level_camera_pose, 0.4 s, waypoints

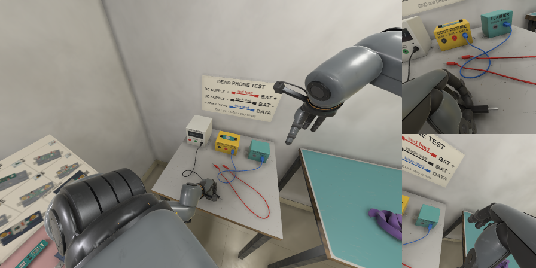R 306 275 331, 0 100 0, 72 0 69, 96, tips 17 -13 122, 29 106 123, 6 107 125, -18 107 121. L 66 691 326, 37 92 -10, -20 -2 -98, 0, tips 17 -35 107, 24 -52 109, 6 -44 64, -13 -42 57. Base. Head 46 41. Camera 699, 0 65 76, 100 0 0
R576569333500600500572500569096t500500500i500500500m500500500r500500500 L517673332537592490480498402000t500500500i500500500m500500500r500500500 B500500500 E500500

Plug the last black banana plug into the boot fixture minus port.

L517669332t501497499i500503498m500500503r500500501
